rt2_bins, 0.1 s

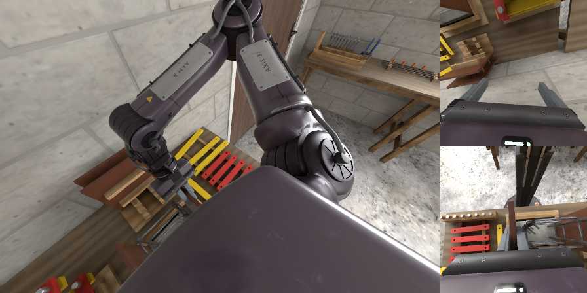R 265 -109 293, -49 0 -87, -1 100 0, 12. L 543 286 434, 24 -9 -97, 34 94 0, 110. Base. Camera 103 -56 755, 38 -46 -80, -77 -64 0

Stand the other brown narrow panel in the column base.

0 128 128 126 128 128 128 255 128 128 128 128 128 128 0 128 128 128
